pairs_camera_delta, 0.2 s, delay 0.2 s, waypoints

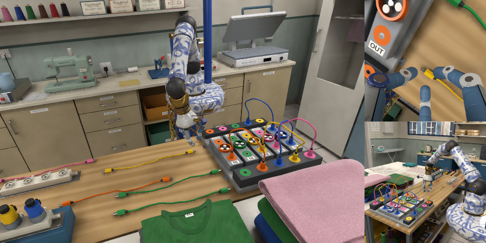R 47 78 935, 28 80 53, -90 41 -14, 29, tips 0 -23 147, 20 12 146, -20 11 146. Base. Camera 612, -7 -87 -48

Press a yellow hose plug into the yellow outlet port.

position x=-9 y=+26 z=+12 rotation rx=+0.6 ry=+2.8 rz=+1.2 grip=+1 thumb thumb_x=+0 thumb_y=+0 thumb_z=+0 index index_x=+1 index_y=+0 index_z=+0 middle middle_x=-1 middle_y=+1 middle_z=+0 | base forward=+0 left=+0 turn_left=+0.0
